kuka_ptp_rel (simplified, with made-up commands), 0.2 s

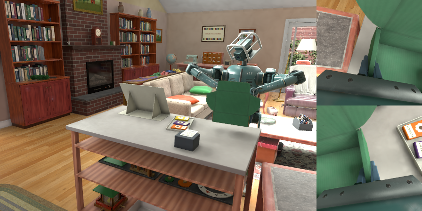R joints 106 28 -119 109 62 -61 91, 522 -97 104, 54 1 -84, 2 -100 0, 9. L joints 105 34 -119 110 60 -62 88, 527 134 104, 54 1 -84, 2 -100 0, 9. Torso joints 355. Base. Camera 2169 271 608, -86 -43 -26, -45 89 2

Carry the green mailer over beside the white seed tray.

R: PTP_REL {A1 0.11, A2 0.04, A3 0.03, A4 0.26, A5 -0.08, A6 -0.14, A7 0.19}
R: GRIP(0.0)
L: PTP_REL {A1 0.11, A2 0.12, A3 0.01, A4 0.29, A5 -0.10, A6 -0.10, A7 0.16}
L: GRIP(0.0)
SET_base({forward 20.2, left 3.0, turn_left 0.11})
